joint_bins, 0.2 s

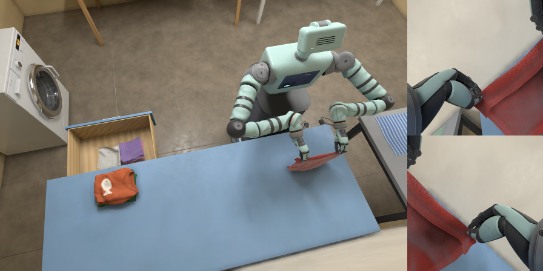R joints 79 54 -74 134 52 -110 133, 493 -90 1002, 46 6 -89, 89 1 46, 0, tips 14 36 103, 18 48 105, 3 47 104. L joints 65 51 -59 134 50 -114 123, 492 100 1002, 46 -6 -89, -89 -1 -46, 0, tips 14 -37 102, 17 -49 105, 4 -48 104. Torso joints 237. Base. Camera 794 -661 2147, -42 9 -90, 21 98 0

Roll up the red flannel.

122 123 122 117 104 136 126 0 128 128 128 128 128 128 128 128 128 124 127 119 118 100 146 121 0 128 128 128 128 128 128 128 128 128 128 128 128 128
